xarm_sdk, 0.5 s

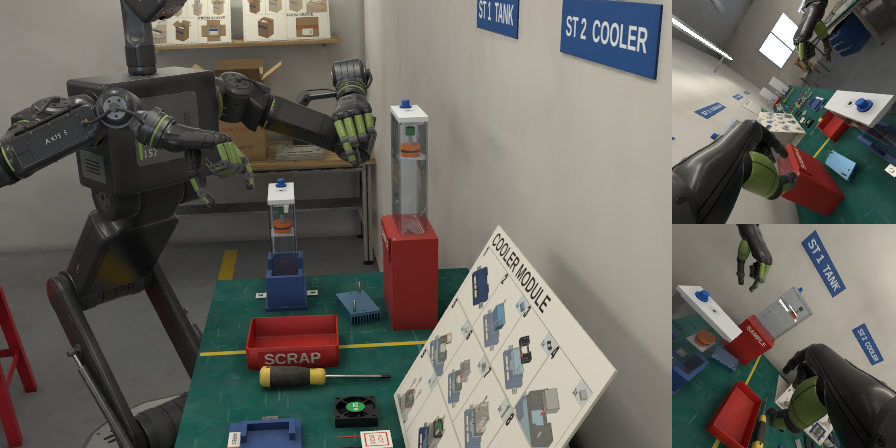R 522 -149 1046, 41 14 -90, 54 76 36, 36, tips 15 11 124, 15 82 126, 7 43 74, -10 40 66, -21 39 60. L 518 152 1044, 42 -15 -89, -53 76 -38, 12, tips 15 -28 125, 15 -66 125, 6 -44 74, -10 -40 66, -22 -39 60. Base. Camera 1565 -890 1389, -69 65 -31, 69 72 -3
right.set_servo_cartesian([521.6, -149.3, 1045.7, 158.1, 14.0, 139.2])
right.set_gripper_position(323)
right.move_thumb(15.1, 11.4, 124.1)
right.move_index(15.0, 82.4, 125.6)
right.move_middle(6.7, 43.4, 74.1)
right.move_ring(-9.8, 40.2, 65.8)
right.move_little(-21.4, 38.7, 59.8)
left.set_servo_cartesian([517.6, 152.1, 1043.9, -157.1, 14.1, -139.6])
left.set_gripper_position(106)
left.move_thumb(15.0, -27.7, 124.6)
left.move_index(15.1, -65.9, 125.3)
left.move_middle(6.4, -43.6, 74.4)
left.move_ring(-10.2, -40.1, 65.9)
left.move_little(-21.8, -39.2, 59.6)
base.move(0.0, 0.0, 0.0)

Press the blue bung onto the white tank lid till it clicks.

right.set_servo_cartesian([521.5, -149.7, 1045.7, 158.1, 14.0, 139.2])
right.set_gripper_position(324)
right.move_thumb(14.7, 10.9, 124.9)
right.move_index(14.9, 82.2, 125.6)
right.move_middle(6.7, 43.5, 74.2)
right.move_ring(-9.8, 40.4, 65.0)
right.move_little(-21.2, 38.6, 59.9)
left.set_servo_cartesian([521.4, 156.6, 1043.9, -156.6, 13.4, -138.3])
left.set_gripper_position(102)
left.move_thumb(15.4, -27.2, 124.3)
left.move_index(15.1, -66.1, 125.7)
left.move_middle(6.6, -43.7, 74.5)
left.move_ring(-10.3, -40.0, 65.8)
left.move_little(-21.5, -39.3, 59.7)
